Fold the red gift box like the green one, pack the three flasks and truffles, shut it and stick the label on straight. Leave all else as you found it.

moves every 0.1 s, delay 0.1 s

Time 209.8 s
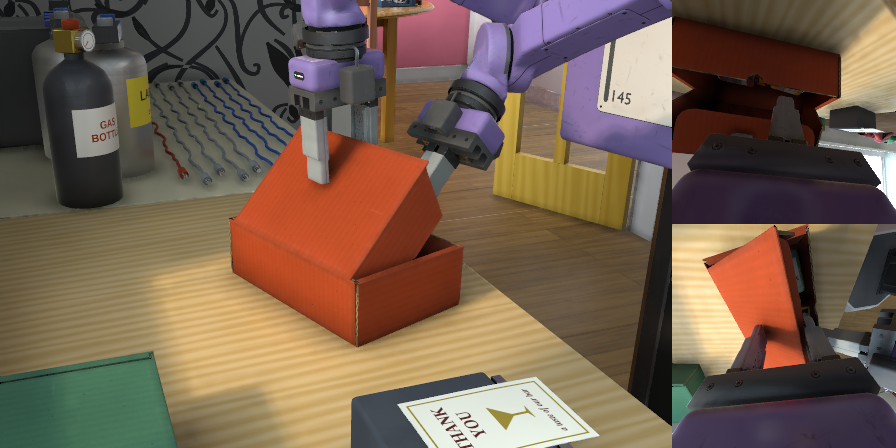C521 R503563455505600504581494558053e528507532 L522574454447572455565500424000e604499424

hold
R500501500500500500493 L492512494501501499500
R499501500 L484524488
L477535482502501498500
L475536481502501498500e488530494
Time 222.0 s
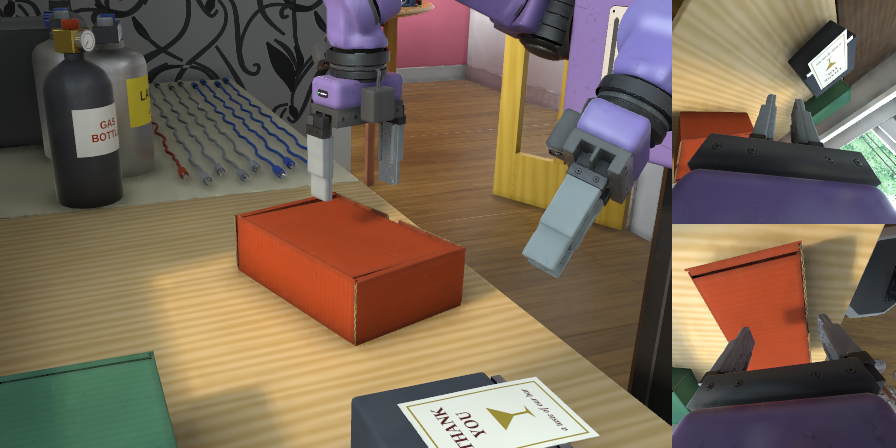C521 R502566464500600500580500560090e525504544 L543564390444577468460442430024e656516390

R457466509 L500502471483519507500
R469475507 L500501472483519507500
R482486504 L500502473483519507500
L500503472483519507500
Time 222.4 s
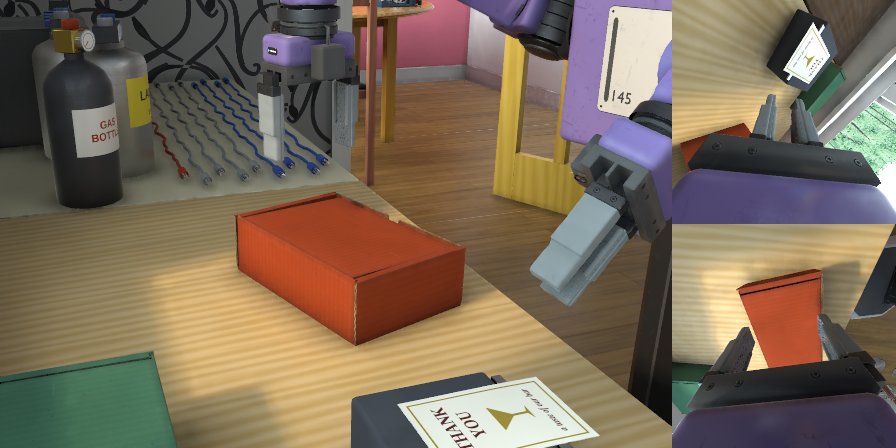C521 R491557466500600500580500560090e525504543 L543565382433567468452428450024e663521390

L500505470483519508500
L500512464482518508500
L500519461482516509500
L501517468486512507500
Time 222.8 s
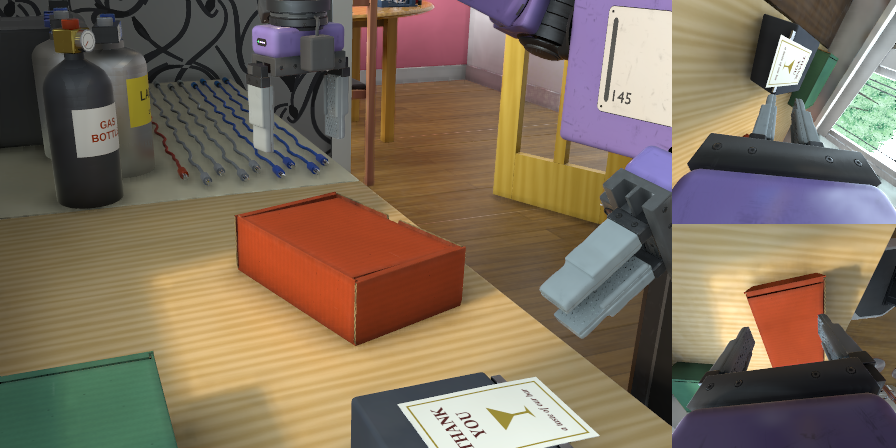C521 R491557466500600500580500560090e525504543 L543567373423557470451418471024e669525390

hold
hold
hold
hold
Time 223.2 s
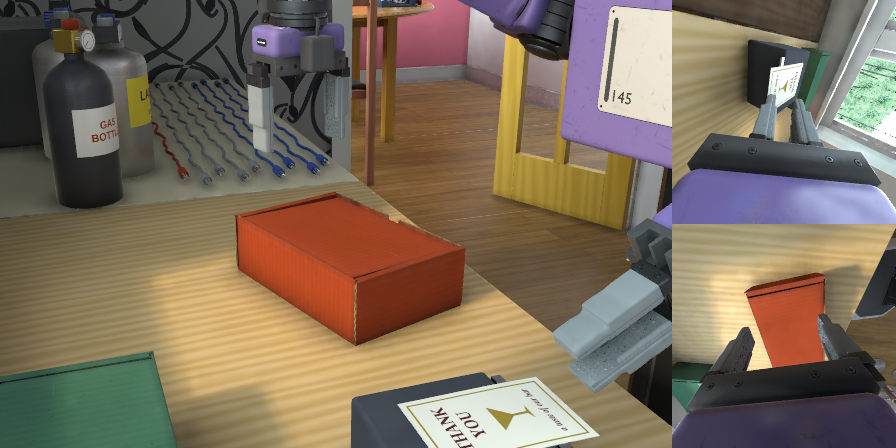C521 R491557466500600500580500560090e525504543 L543570367418550472453413483024e670527390

hold
hold
L500500500
R501499501
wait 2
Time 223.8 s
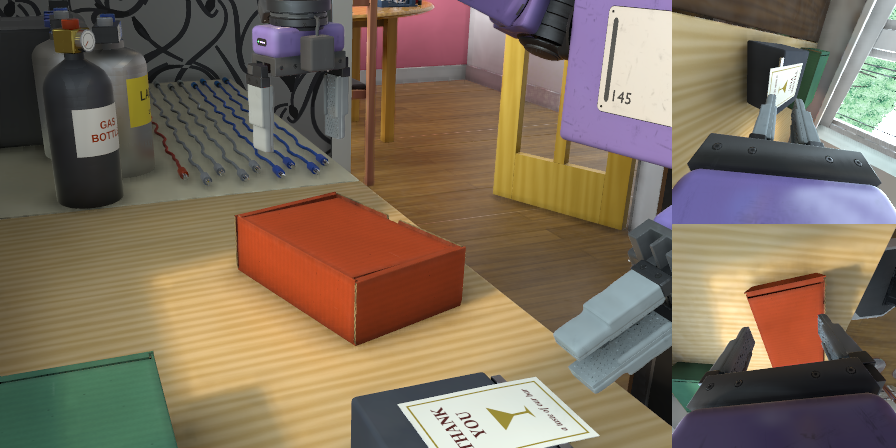C521 R491557466500600500580500560090e525504543 L543570366418550472453413483024e670527390

hold
hold
L502511500
L503521499
L497525497
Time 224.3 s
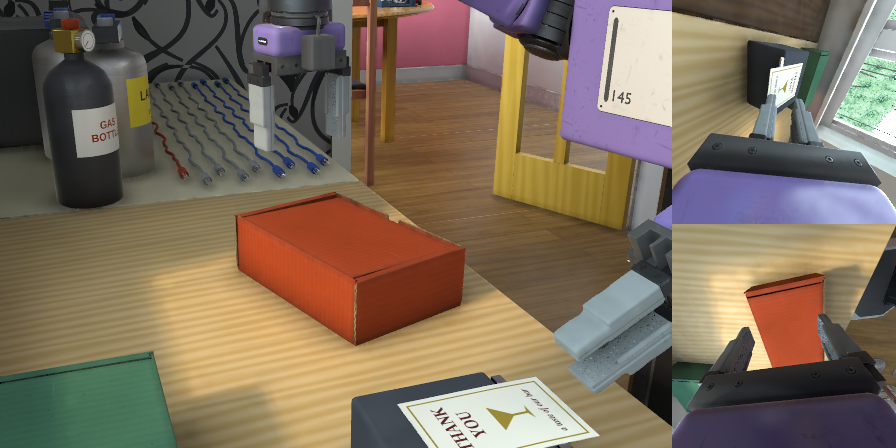C521 R491557466500600500580500560090e525504543 L543571367418550472453413483024e670528390

L489520494
L482512493
L481506494
L487501496
